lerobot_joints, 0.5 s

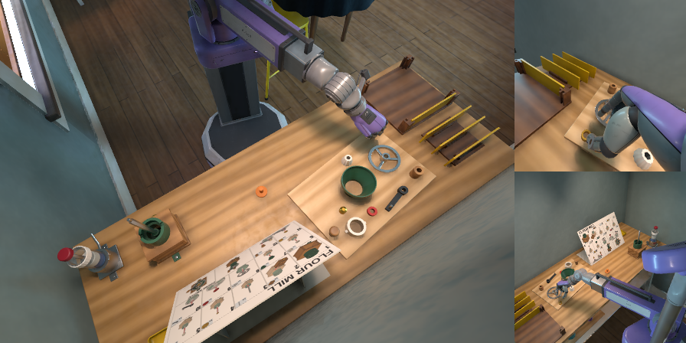R joints -28 86 62 26 -50 -3, 579 392 89, -20 36 -91, 87 49 0, 18, tips 15 21 122, 15 73 123, 6 36 87, -8 32 78, -18 32 71. Torso joints 642. Base. Camera 980 -56 843, -42 4 -91, 25 97 -8
{"j1.pos": -27.9, "j2.pos": 86.3, "j3.pos": 62.0, "j4.pos": 26.3, "j5.pos": -50.2, "j6.pos": -3.3, "grip.pos": 20, "thumb_x.pos": 15.3, "thumb_y.pos": 21.3, "thumb_z.pos": 122.2, "index_x.pos": 15.3, "index_y.pos": 73.3, "index_z.pos": 123.2, "middle_x.pos": 6.3, "middle_y.pos": 35.9, "middle_z.pos": 86.9, "ring_x.pos": -8.4, "ring_y.pos": 31.6, "ring_z.pos": 78.4, "little_x.pos": -18.1, "little_y.pos": 32.1, "little_z.pos": 70.5, "t1.pos": 642.3, "forward.pos": 0.0, "left.pos": 0.0, "turn_left.pos": 0.0}

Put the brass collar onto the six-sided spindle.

{"j1.pos": -29.0, "j2.pos": 83.5, "j3.pos": 67.6, "j4.pos": 28.2, "j5.pos": -47.5, "j6.pos": -4.8, "grip.pos": 20, "thumb_x.pos": 15.4, "thumb_y.pos": 21.4, "thumb_z.pos": 122.2, "index_x.pos": 15.2, "index_y.pos": 73.3, "index_z.pos": 123.2, "middle_x.pos": 6.2, "middle_y.pos": 36.0, "middle_z.pos": 86.2, "ring_x.pos": -8.5, "ring_y.pos": 31.2, "ring_z.pos": 77.3, "little_x.pos": -17.8, "little_y.pos": 32.4, "little_z.pos": 71.2, "t1.pos": 642.3, "forward.pos": -0.1, "left.pos": 0.0, "turn_left.pos": 0.0}
